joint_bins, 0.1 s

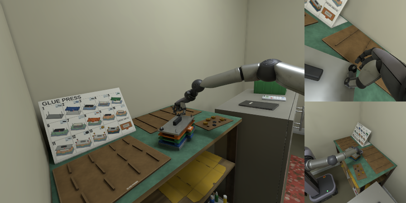R joints 116 33 47 66 -56 -36 26, 670 -147 85, -2 30 -95, 100 1 -2, 17, tips 14 19 91, 14 60 92, 5 36 57, -8 35 51. Torso joints 628. Base. Camera 156 427 366, 77 -59 -24, -62 -78 -10

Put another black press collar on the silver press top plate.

128 128 128 128 128 128 128 54 128 128 128 128 128 128 128 128 128 128 128 129 128 128 128 128
